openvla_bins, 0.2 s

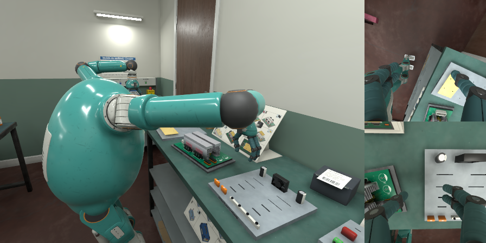R 266 134 773, 3 94 33, 45 28 -85, 69, tips 0 -44 146, 12 43 147, -12 43 147. L -333 -136 1235, -3 95 31, 73 -19 66, 105, tips 0 62 145, 12 -61 147, -12 -61 147. Base. Camera 482, 2 -95 -31

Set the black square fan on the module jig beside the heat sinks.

163 144 107 128 131 135 141 128 128 128 128 128 128 128 128 128 128 128 128 128 128 128 214 128 128 128 128 128 128 128 128 128 128 128 128
